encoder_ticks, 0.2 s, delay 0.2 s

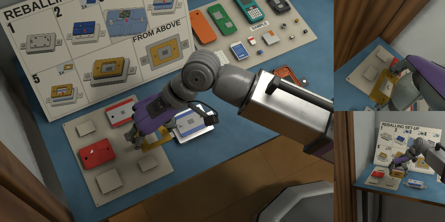R joints -25 95 128 29 -71 -54, 614 369 61, 1 0 -100, 26 97 0, 71, tips 15 3 122, 24 89 123, 6 89 123, -8 29 64, -17 31 57. Torso joints 530. Base. Camera 360 587 931, 29 -30 -91, -65 -76 4
1763,3128,128,2379,1237,1435,71,15,3,122,24,89,123,6,89,123,-8,29,64,-17,31,57,530,0,0,2048

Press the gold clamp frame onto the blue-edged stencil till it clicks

1857,3128,100,2401,1191,1355,56,16,23,121,23,76,123,5,80,122,-8,30,63,-16,31,58,530,0,0,2048
